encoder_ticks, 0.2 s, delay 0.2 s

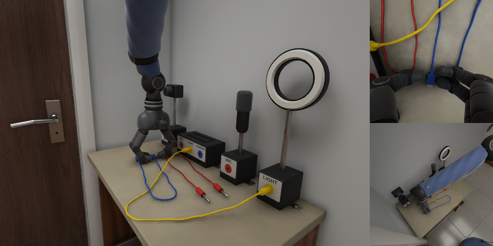R joints 105 -3 -124 83 -56 19 4, 787 177 4, 0 2 -100, -99 13 0, 25, tips 0 -25 158, 15 23 160, -15 22 159. Torso joints 712. Base. Camera 478 -466 304, 55 80 -23, 83 -56 2
3244,2019,641,2987,1409,2264,2097,25,0,-25,158,15,23,160,-15,22,159,712,0,0,2048

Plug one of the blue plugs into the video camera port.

3243,2017,639,2989,1409,2258,2099,12,0,-18,158,15,15,160,-15,17,160,712,0,0,2048
